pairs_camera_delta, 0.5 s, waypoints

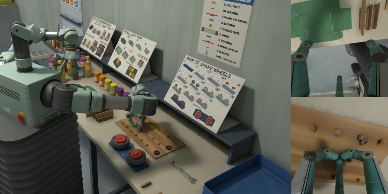R -44 179 1655, -5 89 46, -29 -45 84, 9, tips 0 -12 132, 11 6 133, -11 6 132. L -449 -152 1722, -4 89 46, 84 28 -46, 142, tips 0 82 147, 71 -41 147, -71 -41 147. Base. Camera 923, 4 -89 -46

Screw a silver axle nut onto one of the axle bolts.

R: position x=+1 y=-19 z=-9 rotation rx=+0.1 ry=-2.7 rz=-1.4 grip=-9 thumb thumb_x=+0 thumb_y=+3 thumb_z=-2 index index_x=-5 index_y=-2 index_z=-4 middle middle_x=+6 middle_y=-3 middle_z=-4 | L: position x=+0 y=+0 z=+0 | base forward=+0 left=+0 turn_left=+0.0
